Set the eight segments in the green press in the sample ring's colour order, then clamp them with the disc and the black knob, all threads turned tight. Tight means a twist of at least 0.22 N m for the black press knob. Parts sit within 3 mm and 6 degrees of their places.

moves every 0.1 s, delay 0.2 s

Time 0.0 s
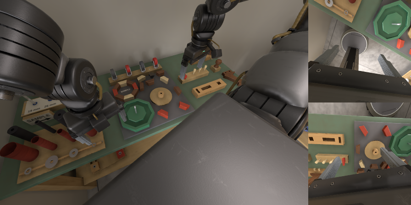C555 R542594361500600500423500436110e598503344 L464592289500600500576500564110e411499266

hold
B497500494
B491500481
B486500470
R504499498 B486500470
B492500483
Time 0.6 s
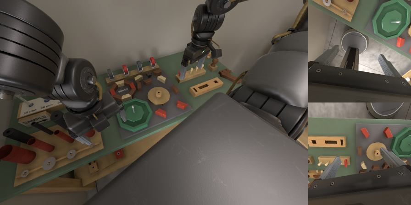C555 R542594360500600500423500436110e597503345 L464592289501600500576500565110e411498264

hold
hold
hold
hold
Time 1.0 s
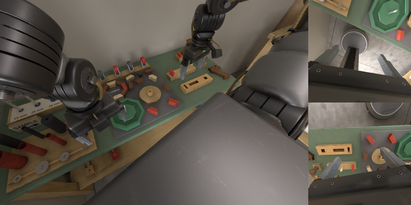C555 R542594361499600500423499436110e597503345 L463591289500600500576500565110e410499266

hold
hold
hold
hold
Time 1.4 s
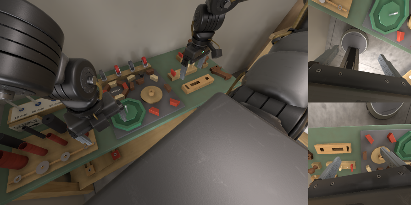C555 R542594361500600500423500436110e597503345 L464591289500600500576500564110e410499266

L492500500500498500500
L486500497500496500500
L474500495500492500500
L462500493500488500500
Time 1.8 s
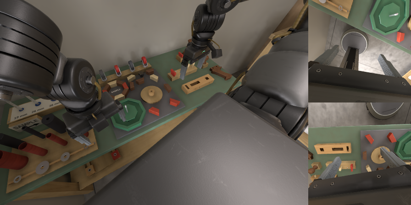C555 R542594361500600500423500436110e598503344 L462592289500600500575500566110e411499265

L450500492500484500500
L442500491500482500500
L439500491500481500500
L440500491500482500500
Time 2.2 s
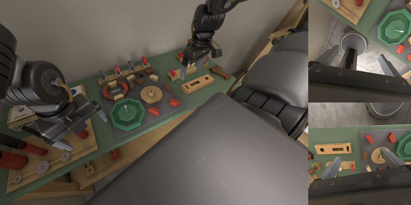C555 R542594361500600500423500436110e598503344 L446592286500600500563500578110e398500259

L441500491500482500500e465504461
L442500491500482501500
L447500492500483501500
L453500492500485501500e482502470
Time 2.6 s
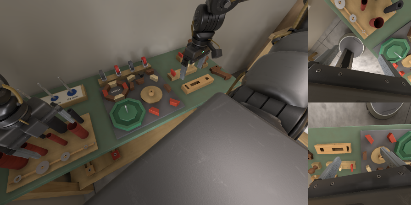C555 R542594361500600500423500436110e598503344 L422592282501600500541500591110e381503243

L466500495500489500500e491496477
L479499497500494500500e497494486
L491499499e500496494
L498499499500499501500
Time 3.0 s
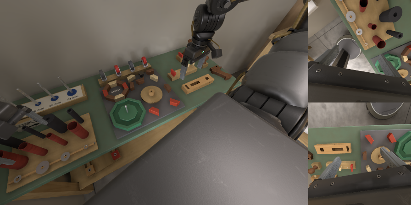C555 R542594361500600500423500436110e598503344 L406592280501600500523500597110e374503231

L500500500
hold
hold
hold
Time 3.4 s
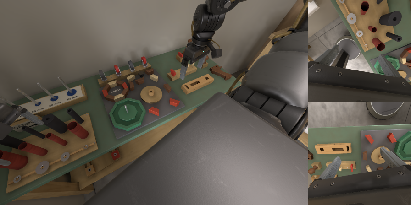C555 R542594361500600500423500436110e598503344 L404591279500600500522500598110e374502229

R501500500500501500500
R503500501500502501500
R505501502500503501500
R507501503500504502500e510505495
R509502504500505502500e512505494
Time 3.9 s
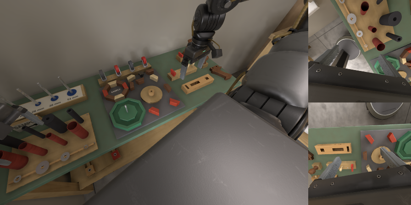C555 R543594361499600500423499437110e599503344 L404592279500600500522500598110e374502229

R511503505500507503500e515508493
R512504504500508503500e518512493
R512506504499509504500e519515492
R512508504499509505500e520518492
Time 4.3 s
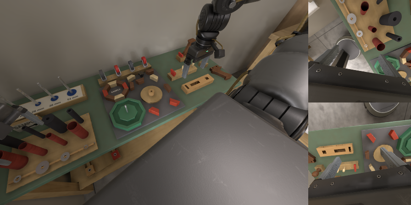C555 R546595363496600500418497442110e603506342 L404592279500600500522500598110e374502229

R512510503498509505500
R511512502498509505500
R509515502497509505500
R506517502497509506500e516530496
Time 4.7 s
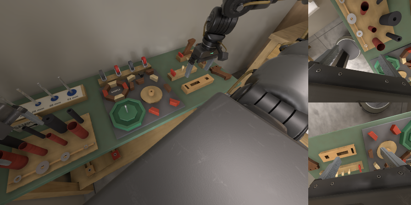C555 R551598364490599499412490453110e611513339 L404592279500600500522500598110e374502229

R502519501496508506500e515533498
R498521499496507506500e512535500
R495522499495506506500e508535503
R490523498495504506500e503535506
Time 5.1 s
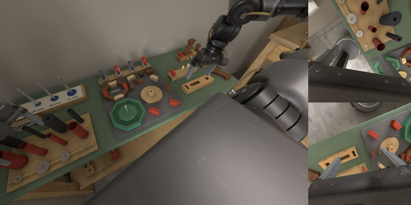C555 R553605365481598496408481465110e618525337 L404592279500600500522500598110e374502229

R486523499495503505500e498536510
R482523498495501504500e495535513
R478521499495500504500e490532516
R475519499495499503500
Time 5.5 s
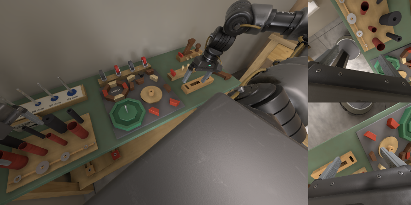C555 R550614364473596490408471472110e620539339 L404592279500600500522500598110e374502229

R473517500496498502500
R473515500497496501500e479520521 Le500500500
R473512501498495500500e477513522
R473508504500494498500e473507524
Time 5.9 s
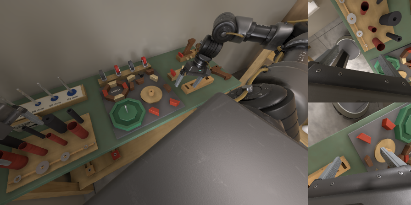C555 R540622364469594484410466473110e615551346 L404592279500600500522500598110e374502229

R474506505500494497500e471503524
R478503506501494496500e472499521
R481501508502494495500e472496519
R484498510504494495500e473491519
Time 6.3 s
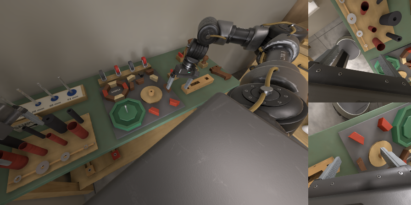C555 R530626365472594480412467467110e604555355 L404592279500600500522500598110e374502229

R487496512505495494500e474487517
R489494513505496494500e476482513
R492492514506496493500e476480512
R495490515506496493500e479481510
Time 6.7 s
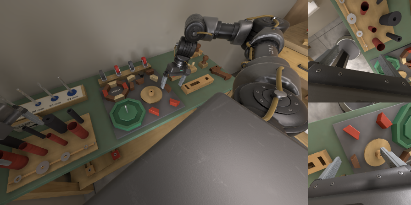C555 R523626369480596482412475459110e594552362 L404592279500600500522500598110e374502229

R497489515506497494500e482481507
R499490515506498494500e484482506
R500489514506499494500e486480504
R500489512505499495500e487482503
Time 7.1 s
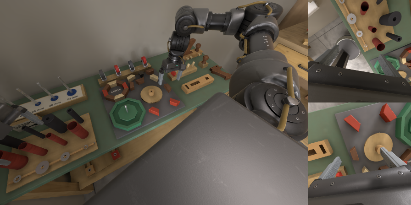C555 R521622375490599489413486453110e585544366 L404591279500600500522500598110e374502229

R501490511505499496500e489487502
R502491510504499496500e492489502
R502494508503500497500e493491501
R502496505502500498500e496493500
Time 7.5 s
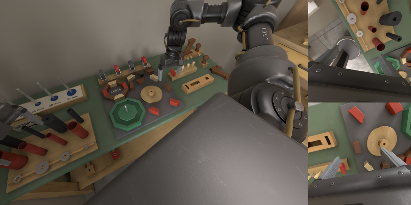C555 R521618380497600496413495451110e580537367 L404592279500600500522500598110e374502229

R501497502e497496500
Re499498500
hold
R500500500
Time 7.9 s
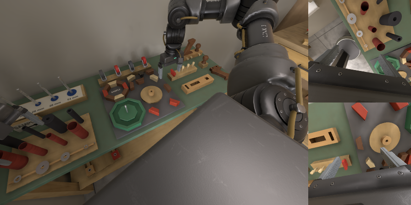C555 R521616382500600500413500450110e578535368 L404592279500600500522500598110e374502229

hold
R500500500500500500460
R500502500500500500460
R500506500500500500460e499499500
R500513500501500500460e498497500
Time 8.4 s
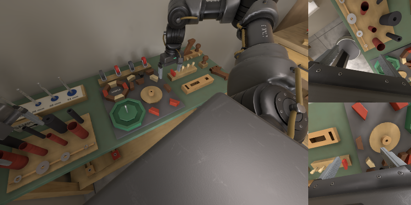C555 R521616382500600500413500450107e578535368 L404592279500600500522500598110e374502229

R500520500501500500460
R500528500500500500464
R500534500
R500535500
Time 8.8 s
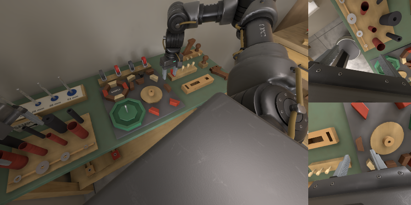C555 R521622383500600500413500450050e577534368 L404592279500600500522500598110e374502229

R500531500
R500522500
R500513500
R500506500
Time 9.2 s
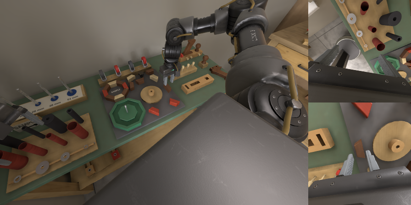C555 R521635383500600500413500450035e575541369 L404592279500600500522500598110e374502229

R500503499
hold
hold
hold
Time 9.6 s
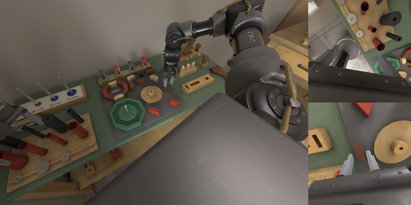C555 R521638383500600500413500450035e575543370 L404592279500600500522500598110e374502229

R500505500
R500511500
R500516500
R500517500
R500512500
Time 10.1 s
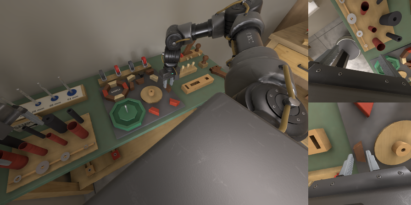C555 R521640383500600500413500451035e574544370 L404592279500600500522500598110e374502229

hold
R500500500
R500499500501500500465
R500500500
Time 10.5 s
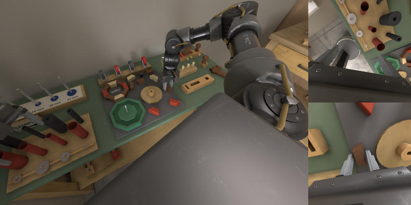C555 R521645383500600500413500451035e573547370 L404592279500600500522500598110e374502229

R500500500500500500500
hold
R500500500
hold
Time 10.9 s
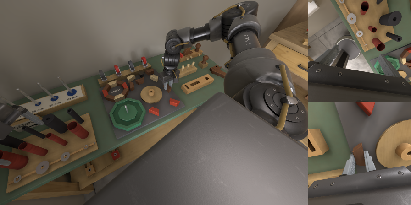C555 R521645383500600500413500451024e573547370 L404592279500600500522500598110e374502229

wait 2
R499494499500499500500
R498486497500497500500
R494474493500491500500
R490467487500484500500
R484470480500475500500
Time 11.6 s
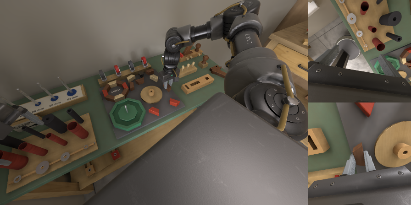C555 R521641382500600500415500448023e574545370 L404592279500600500522500598110e374502229

R479480474500467500500e485486503
R476490471499463499500e477488505
R475496470499461499500e472490505
R475500469500460500500
